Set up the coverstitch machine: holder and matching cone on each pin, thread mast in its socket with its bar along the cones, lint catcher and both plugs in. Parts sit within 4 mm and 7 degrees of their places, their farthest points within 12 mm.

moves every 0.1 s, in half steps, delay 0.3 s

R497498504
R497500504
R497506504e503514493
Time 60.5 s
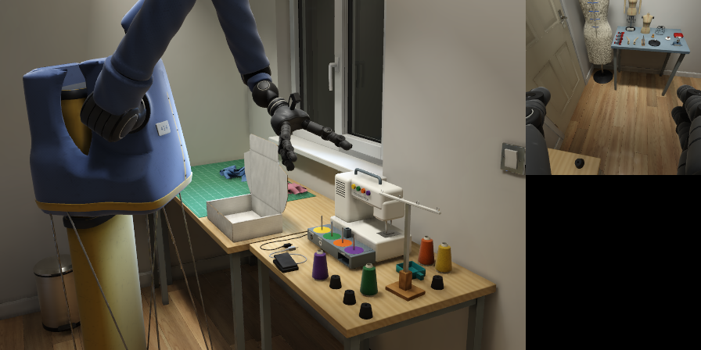C516 R531578587550549429416508446152t500408677i515590678m485590678e465446595

R499516504e501524494
R500528502e499536494
R498534502e501542494
R497542504e507548493
R497548504e513552496
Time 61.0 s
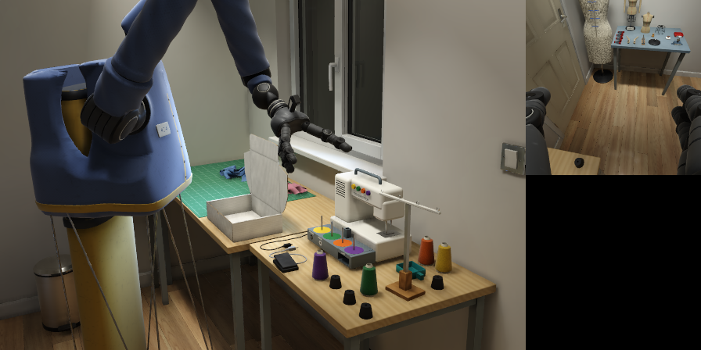C516 R531581587550550429416508446152t500408677i515590678m485590678e466450595

R499546504e511552496
R499540504e505546495
R497534504e499542494
R496536501e500544492
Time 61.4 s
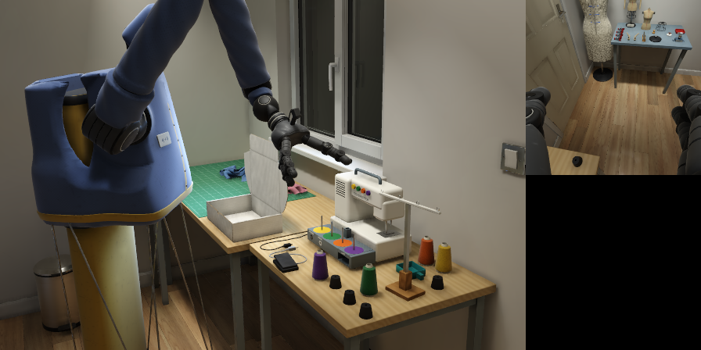C516 R531592587550550429416508446152t500408677i515590678m485590678e467460595

R498538502e502546492
R499538504e502546492
R499538504e503546494
R497538504e501544494
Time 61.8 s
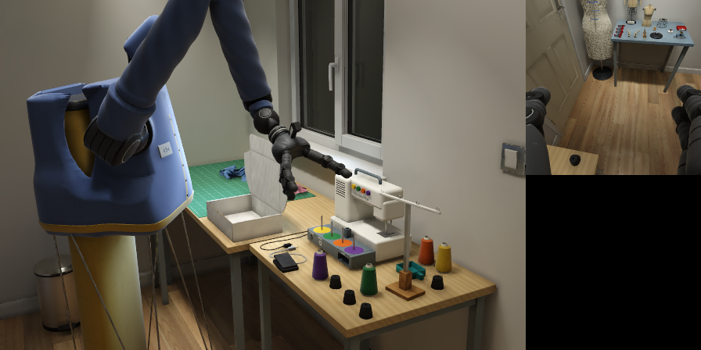C516 R531600587550549429416508446152t500408677i515590678m485590678e467469595

R497536504e500544492
R498538502e502546492
R498536502e502544492
R497534504e501542494
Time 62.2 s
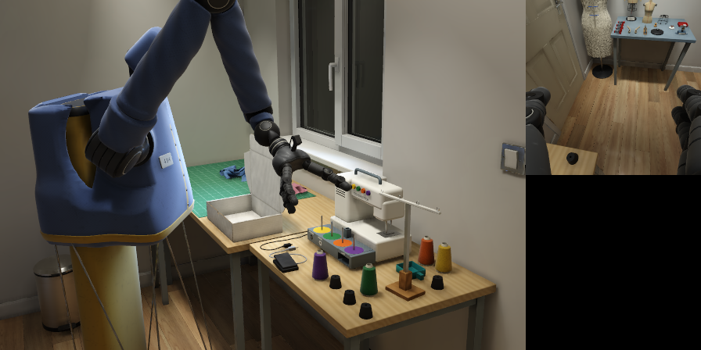C516 R531609587550550429416508446152t500408677i515590678m485590678e467477595

R499536504e503544494
R499540504e505546495
R498540502e503546494
R498536502e499544494
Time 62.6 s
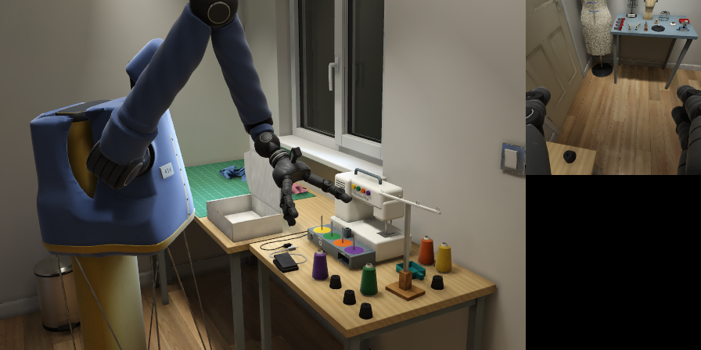C516 R531617587550549429416508446152t500408677i515590678m485590678e467486595

R497536504e499544494
R497538504e501546494
R500538502e502546492
R500536502e502546492
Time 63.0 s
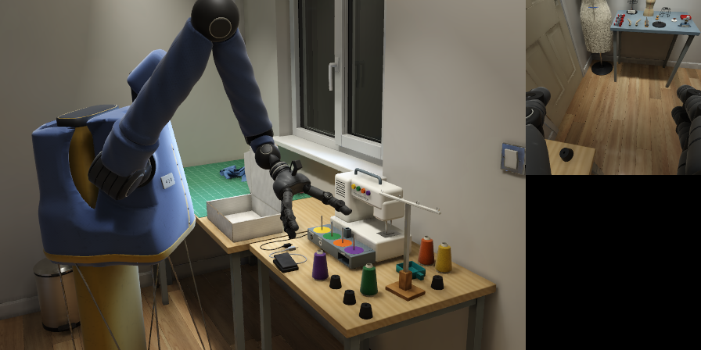C516 R531626587550549429416508446152t500408677i515590678m485590678e467495595

R497532504e497542493
R497526504e491536492
R497516504e493526493
hold
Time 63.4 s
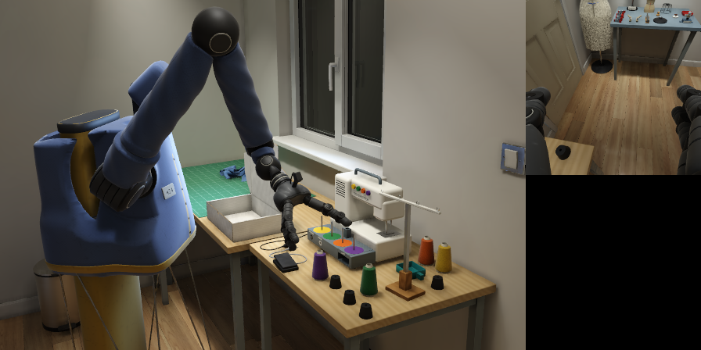C516 R531635587550549429416508446152t500408677i515590678m485590678e467503595

hold
hold
R500500502
hold
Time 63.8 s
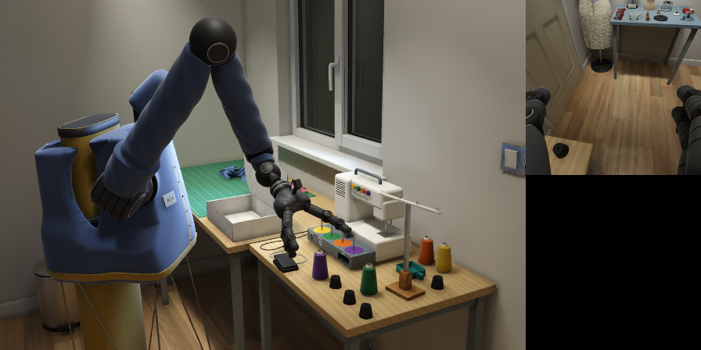C516 R531638587550549429416508446152t500408677i515590678m485590678e465506595

Rt500503500i500497500m500497500
R500504512500494502500t500512500i500489500m500489500e499496514
R504514523501488504500i500488500m500488500e495486536
R510528541503478507500t500510499i500489499m500489499e497486538
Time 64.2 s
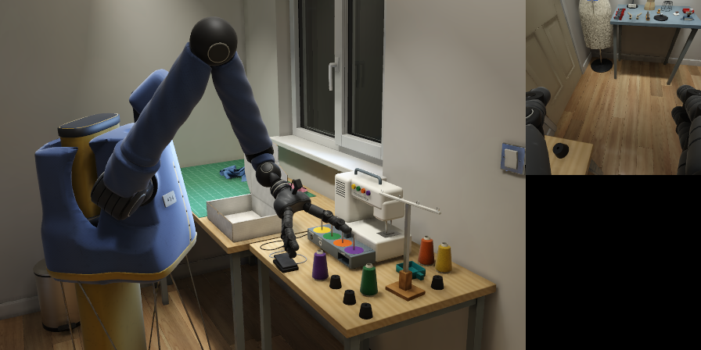C516 R531638587550550429416508446152t500408677i515590678m485590678e466506594

R514538554504470509500t500508499i500490499m500490499e505502505
R515546558504466511500t500507500i500489500m500489500e514520470
R517550558506464513500t500506500i500488500m500488500e516530448
R519550559506462513500t500506500i500488500m500488500e517534436
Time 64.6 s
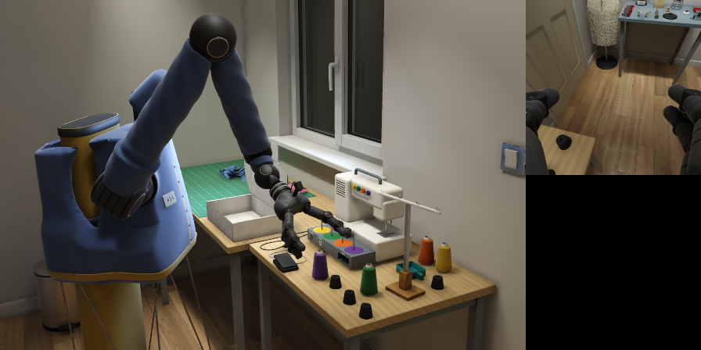C516 R533643593556552435423505437132t500421677i515576678m485576678e465504602

R518548563506462511500t500507500i500488500m500488500e517540424
R518548565506462511500t500508500i500488500m500488500e523564390
R516548562506462513500t500508500i500488500m500488500e524584368
R519550559506462513500t500509500i500488500m500488500e521604353
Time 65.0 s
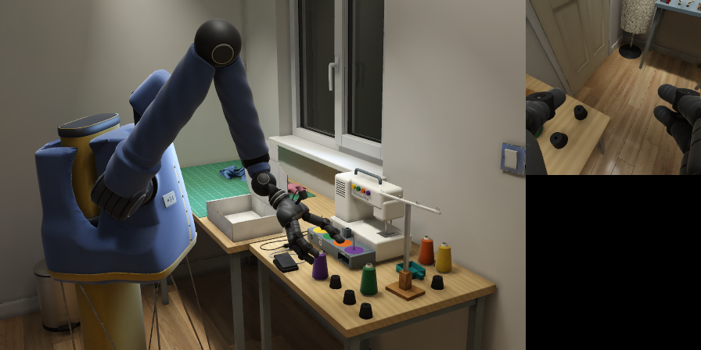C516 R537654606565559453441501419109t500430677i515562678m485562678e470510593

R519550559506462511500t500509500i500488500m500488500e517622349
R519548559506462511500t500510500i500489500m500489500e512628356
R519544559506464509500t500510500i500495500m500495500e506632367
R515534548505470507500t500510500i500496500m500496500e498610396
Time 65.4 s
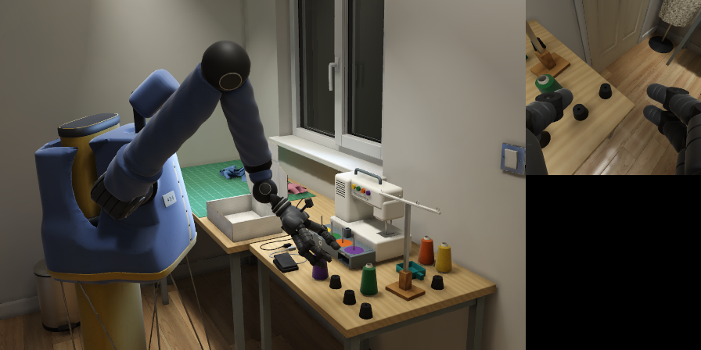C516 R541665619569567473465498406085t500440677i515548678m485548678e475529568

R510524531503478505500t500512500
R504510519t500502500i500497500m500497500
R498502508502496500500t500513498i500488498m500488498
Rt500504500i500499500m500499500
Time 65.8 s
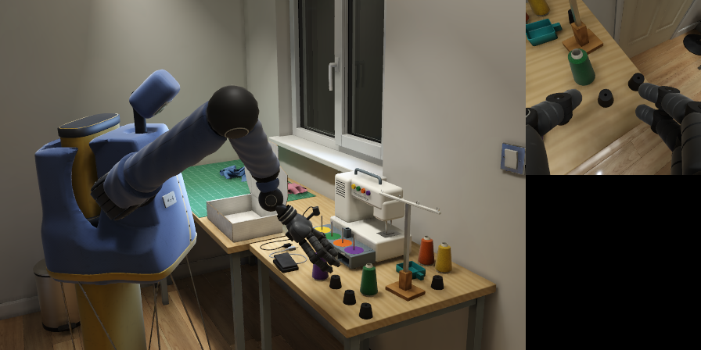C516 R545674630568572490487499401066t500452677i515540678m485540678e477548550

Rt500512498i500494499m500494499
Rt500499501i500506501m500506501
hold
R497496504
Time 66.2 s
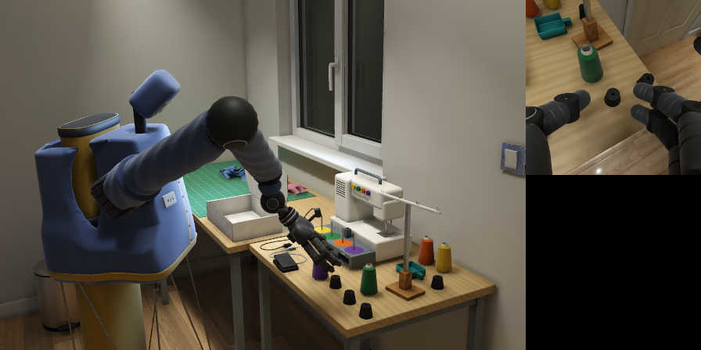C516 R545675632568573493490500401050t500461676i515534677m485534677e477550548

R497496506i500502500m500502500
hold
hold
hold
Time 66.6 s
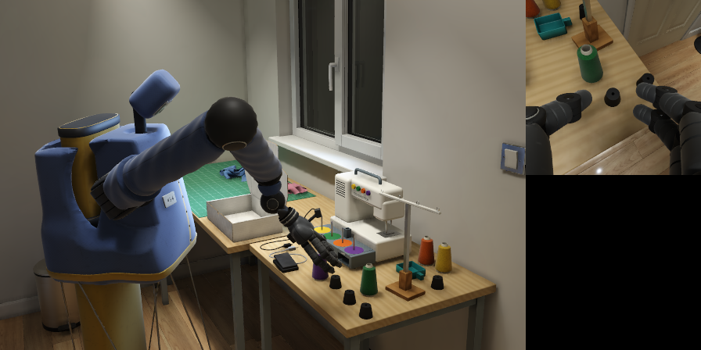C516 R545675632568573493490500401055t500461677i515538678m485538678e477550549

R502506502
R506516501
R514534501
R520550500
R524558501e526554491
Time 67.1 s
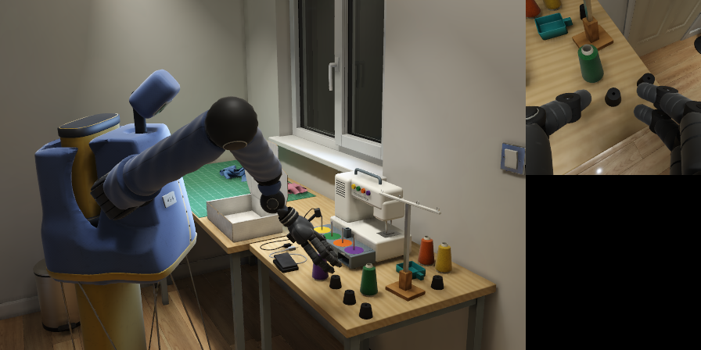C516 R546676632568573493490500401055t500461677i515538678m485538678e478551549

R522554500e522550492
R516540501
R508524502
R502508500
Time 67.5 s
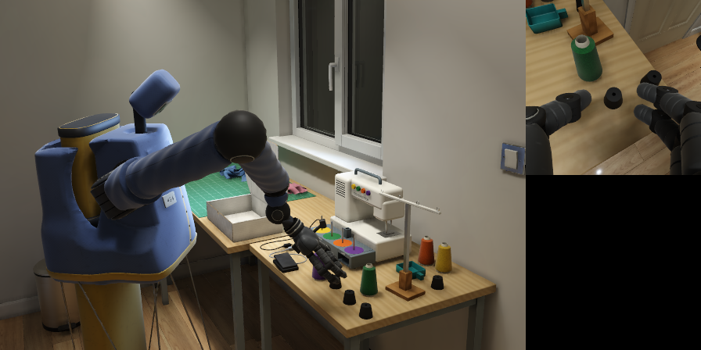C516 R551687631568573493490500401055t500461677i515538678m485538678e484561548

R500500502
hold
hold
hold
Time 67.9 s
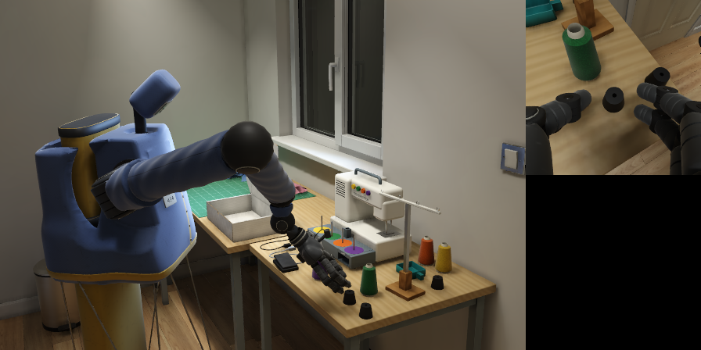C516 R552692631568573493490500401055t500461677i515538678m485538678e485564548

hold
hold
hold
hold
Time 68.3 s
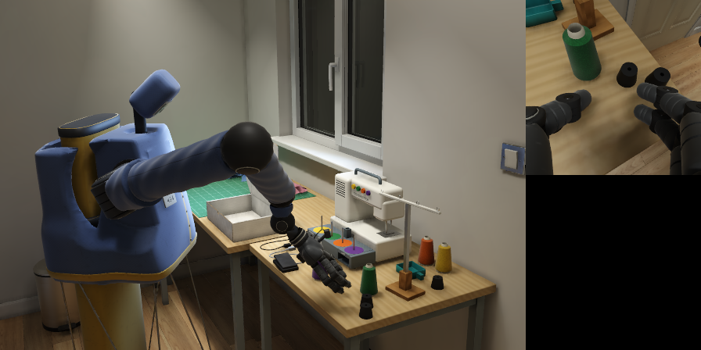C516 R553692631568573493490500400055t500461677i515538678m485538678e485565548

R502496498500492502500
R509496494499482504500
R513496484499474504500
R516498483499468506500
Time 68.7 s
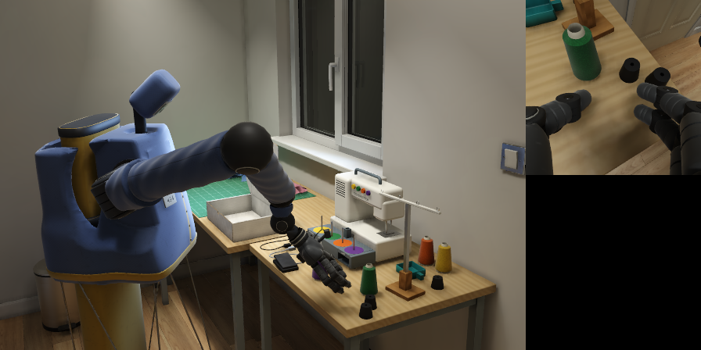C516 R553692631568573494491500400055t500461677i515538678m485538678e484565546

R520496483499464506500
R522494484499464506500e430534429
R522494484499464504500e436526441
R522494484499464504500e444524450
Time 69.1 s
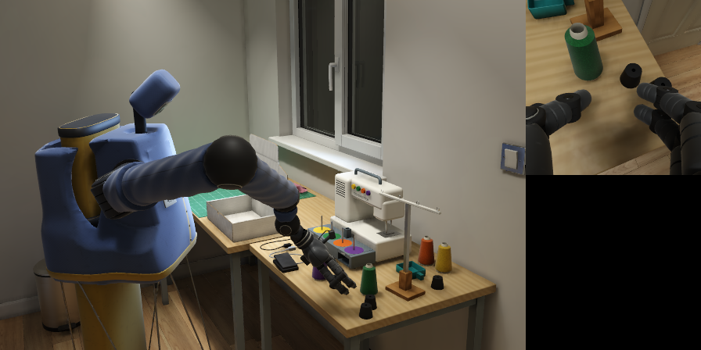C516 R556692628565576506510499401055t500460677i515538678m485538678e471572530

R520496483499464506500e457526461
R520496483499466506500e465522469
R522496484499466506500e474516477
R522494484499466506500e481510484
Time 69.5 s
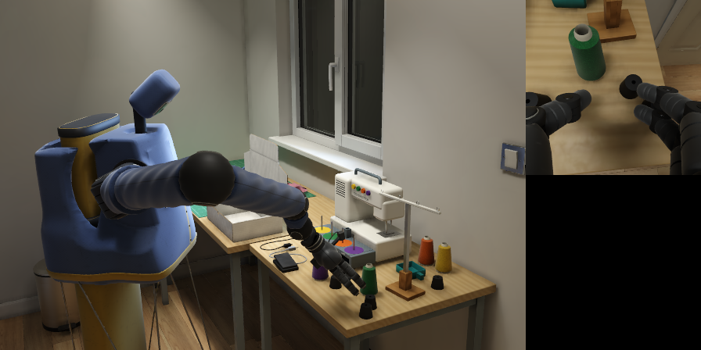C516 R561692625559578521536498407055t500460677i515538678m485538678e461576521

R522494484499466506500e489506492
R522496484499466504500e496504497
R519496487499472504500
R512496490499478504500
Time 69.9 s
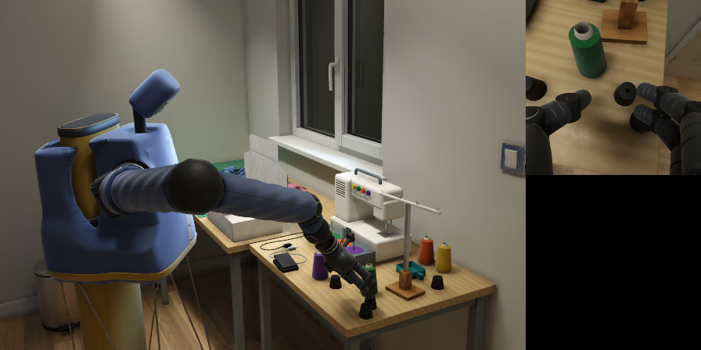C516 R565691621548581533558499418055t500460677i515538678m485538678e457577518

R507496497
R500496500500496500500
hold
hold
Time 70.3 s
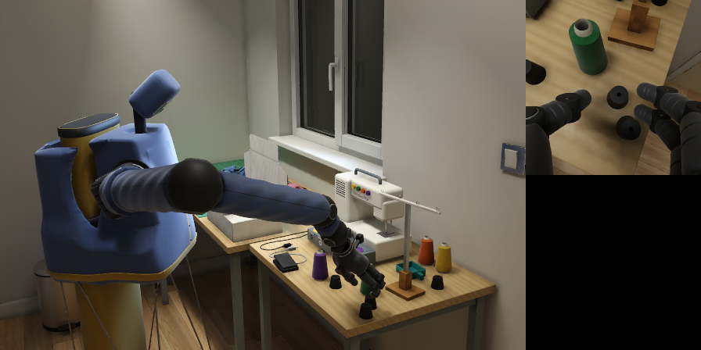C516 R568691619538583541573501431055t500460677i515538678m485538678e458577518

R504508503498500500500t500505500i500496500m500496500
R509520506i500495500m500495500
R511530506t500505500e524512513
R511532506t500506500i500495500m500495500e524506515
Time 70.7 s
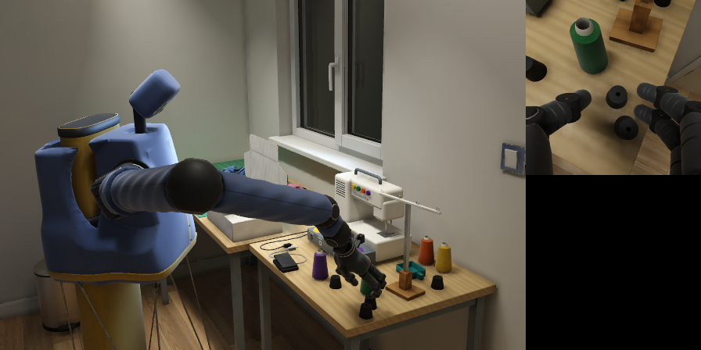C516 R568691618538583541573500432055t500461677i515538678m485538678e458577518

R509532508t500506500i500495500m500495500e524506515
R507528507t500506500i500495500m500495500e522510512
R505522507498502500500t500506500i500495500m500495500e518510510
R503518507t500506500i500495500m500495500e515510507
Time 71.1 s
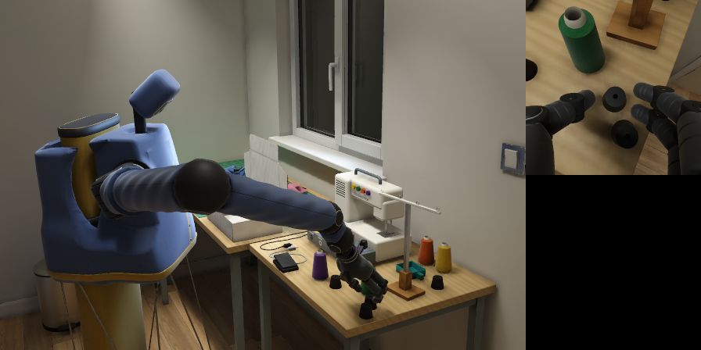C516 R571698620538583541573500432043t500467677i515533678m485533678e463578522

R501510506t500506500i500495500m500495500e509510504
Rt500506500i500495500m500495500e504508501
Rt500500499i500495500m500501500
Ri500495500
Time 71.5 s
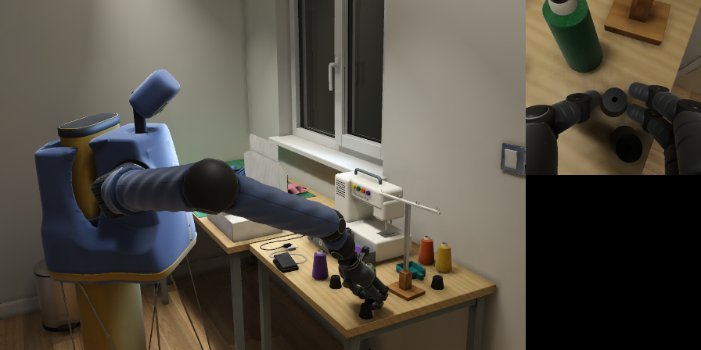C516 R572703621538583540573500431030t500475677i515527678m485527678e466579523

Rt500499499i500495500
Ri500501500m500499500
Rt500504499i500499499m500497499
Rt500505499m500496499
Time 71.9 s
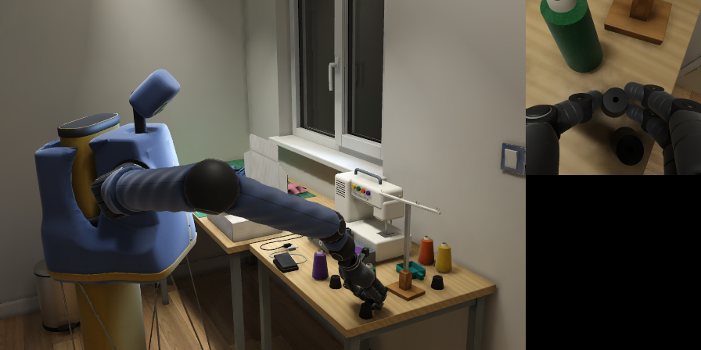C516 R572704621538583540573500431027t500475676i515522678m485528678e466579523

Rt500505499i500497499
Rt500505499i500497499m500496499
R498494502t500506499i500496499m500495499
R498480502t500506498
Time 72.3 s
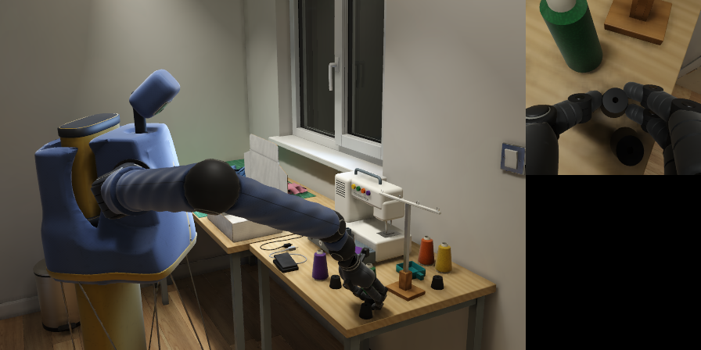C516 R572704621538583540573500431025t500476676i515522678m485527678e466579523

R499462504i500495499m500494499
R494434511500502500500t500506498
R488412522500504500500e481452504
R480402539498504500500
R474406558498504500500t500507498i500494498m500493498
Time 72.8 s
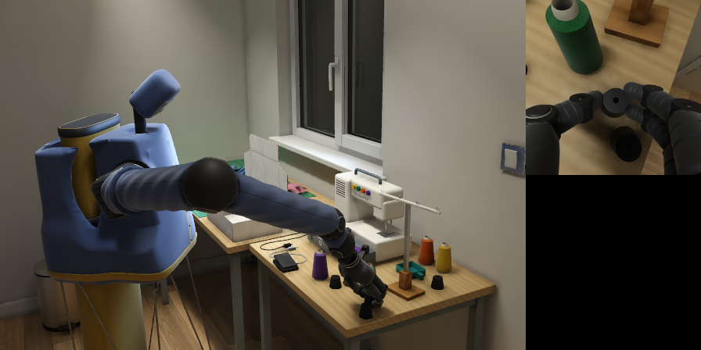C516 R572700621538583540573500431024t500477676i515521678m485527678e465578523

R474424579500504502500
R478444593500504502500t500508498m500492498e529460540
R481460606500504500500t500508497i500494498e543462553
R480474610500504500500e552470559
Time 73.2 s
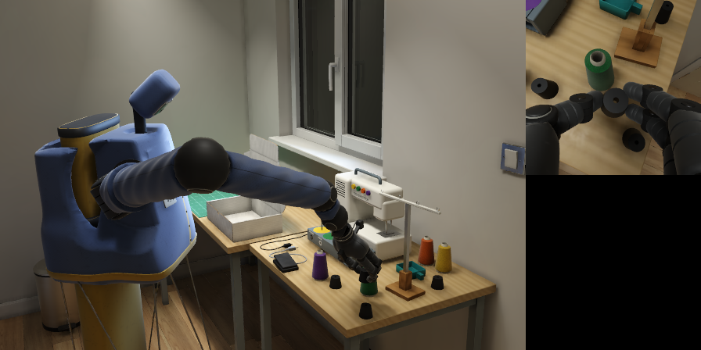C516 R568679630540583538570499429024t500477676i515521678m485527678e462564527

R482482613500504500500e557476564
R484486613500504500500e558480568
R486488613500506500500e559482575
R484488613e558480581
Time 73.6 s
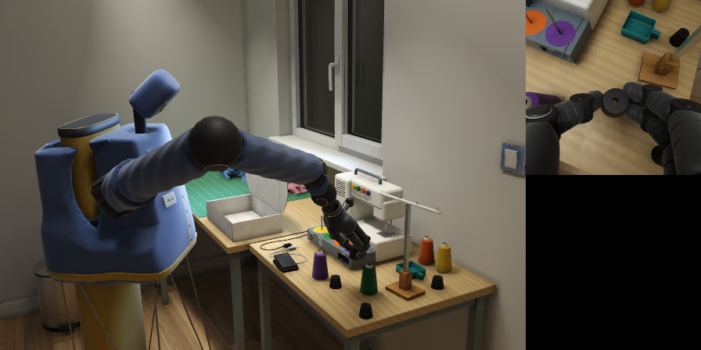C516 R564672652541584537568499426024t500477676i515521678m485526678e473556540

R484490615500504500500e557480584
R484492615500504498500e556484590
R484494613500504500500e553486594
R484492613500504500500e550488597
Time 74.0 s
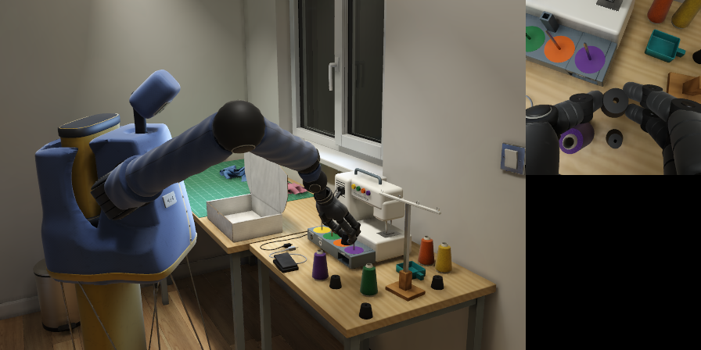C516 R560670676542584535565499424024t500477676i515521678m485526678e485550559

R484494613502506500500e547492603
R484498613e543492604
R484498613500504498500e538494607
R482498615500504498500e535498611
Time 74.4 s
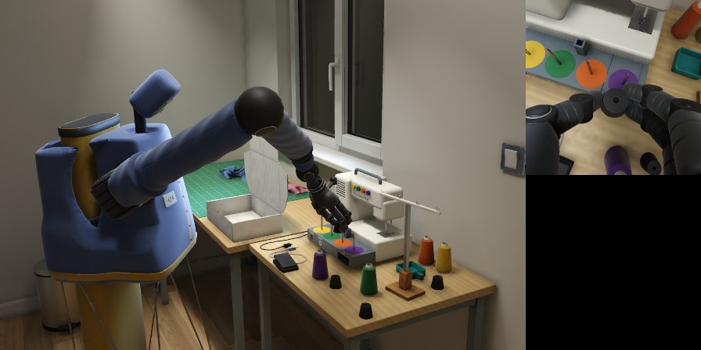C516 R557669700543584534562499422024t500477676i515521678m485526678e496546581

R482502613500504500500e531500612
R482502613500504500500
R483504609500504498500
R484506601500504498500
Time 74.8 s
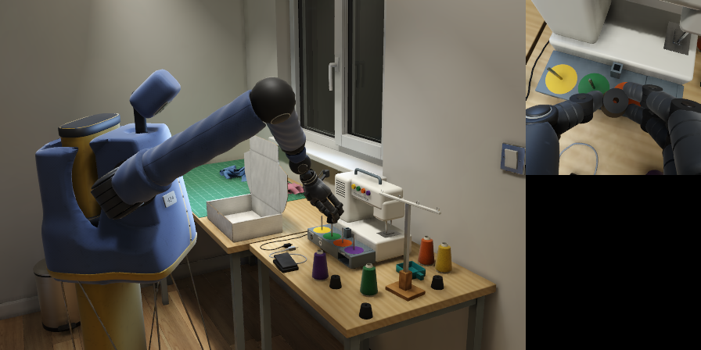C516 R554669724545584532560499420024t500477676i515521678m485526678e503544605

R487504577500504500500
R490502549
R493500523
hold
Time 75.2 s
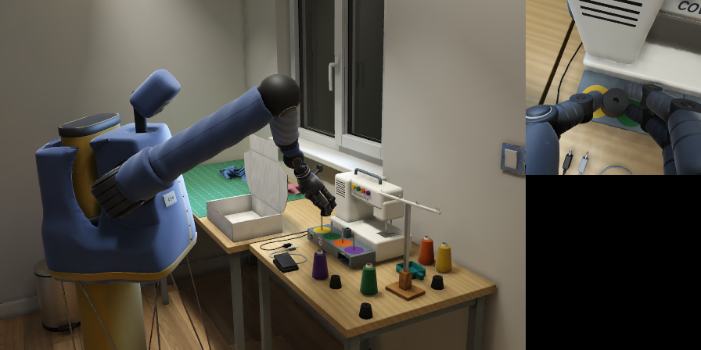C516 R550671746546584531557499418024t500477676i515521678m485526678e507545626

hold
hold
hold
R496506501503502507500
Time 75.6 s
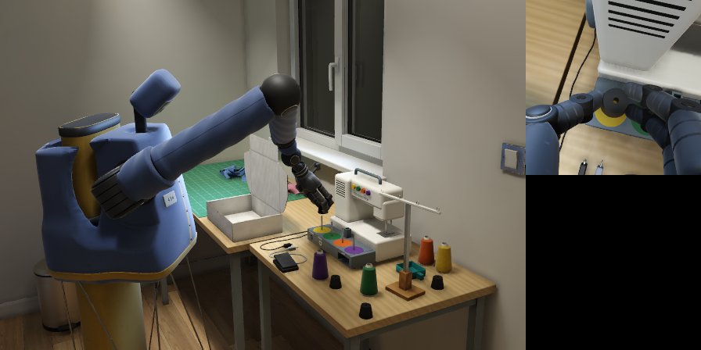C516 R550671750546584530556499417024t500477676i515521678m485526678e507546629

R494512501506504513500
R494518499508504514500
R494524499504502509500
R496534501501500504500e513526498
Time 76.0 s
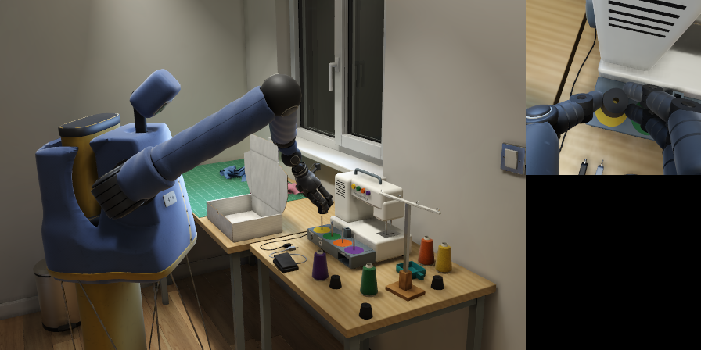C516 R549672751543585531556502417024t500477676i515521678m485526678e508548627

R497544504e515530507
R497552504e517536507
R498554502e519540508
R498544502e515534505
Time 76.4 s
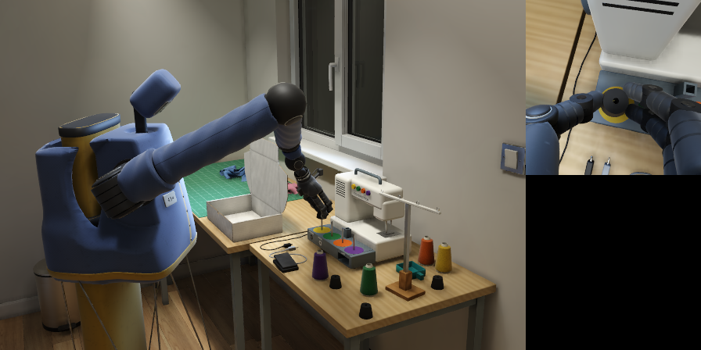C516 R549679750539586533554508416024t500477676i515521678m485527678e511553626

R498526502
R498512502
hold
R498500502
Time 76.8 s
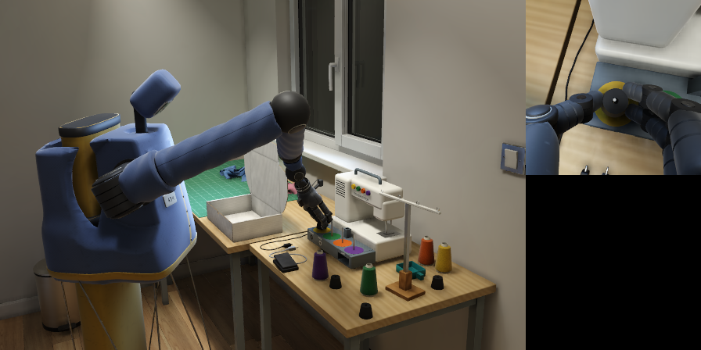C516 R548689750539586533554508416024t500477676i515520677m485526678e514559628

hold
R498500502t500506498i500496499m500494498
Rt500502500i500499500m500498500
Rt500499500i500501500m500501500
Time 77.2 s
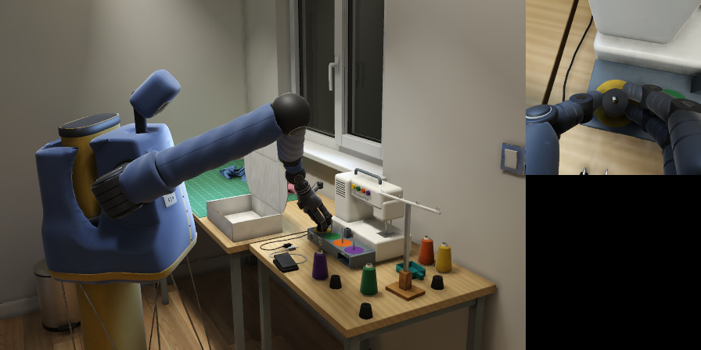C516 R548690750539586533554507416024t500477676i515520677m485526678e514560628

Rt500498500i500502500m500502500
Rt500497499i500504500m500503500
Rt500496500i500505500m500504500
Rt500492500i500510500m500509500
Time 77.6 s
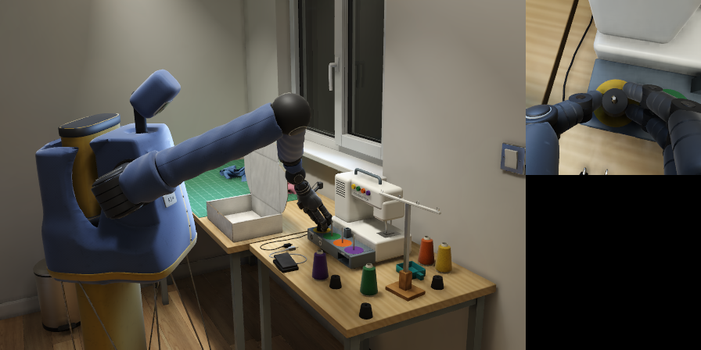C516 R548690750539586533554507416027t500475677i515521677m485528678e514560628

Rm500509500
Rm500509500
hold
Ri500501501m500505501
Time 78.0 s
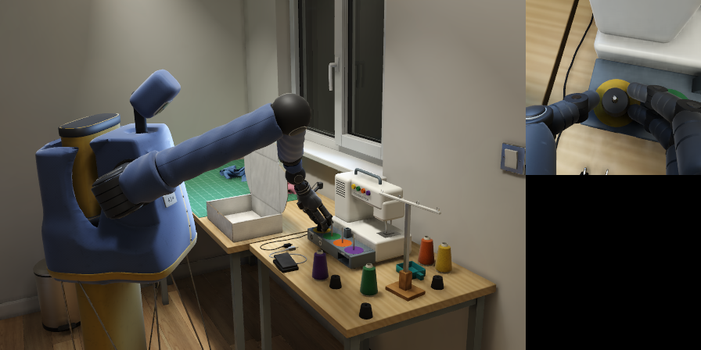C516 R548690750539586533554508416041t500468676i515530677m485533678e514560628

Rm500503501
hold
Rm500502501
Rm500501501
R498498500t500494500i500505500m500506501
R493488497i500506500m500508501
R487474491m500508500
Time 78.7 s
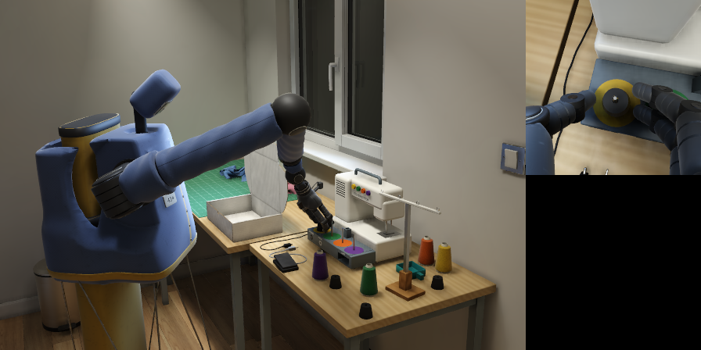C516 R548690750539586533554508416046t500466676i515533678m485537678e514560628

R479448482500506498500m500501500
R476434467498512498500t500499500m500495499
R487444440499514496500
R502468417499516496500e478466445
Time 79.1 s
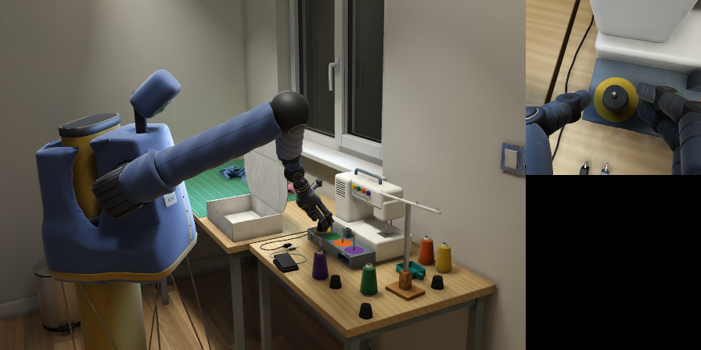C516 R546684748540586532553508415058t500461676i515538678m485544679e512555626

R509490402499518496500m500498500
R512500398499518496500
R512506398497516495500
R512506398497516495500e482496437
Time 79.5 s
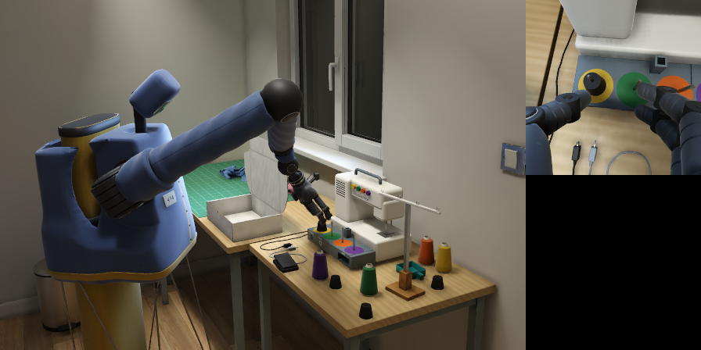C516 R545677734545585528544506411056t500460676i515538678m485539678e508548618

R509506400497518495500e481496439
R509508400497518495500e484500438
R511508400499518496500e482502435
R512510398499518496500e480504435
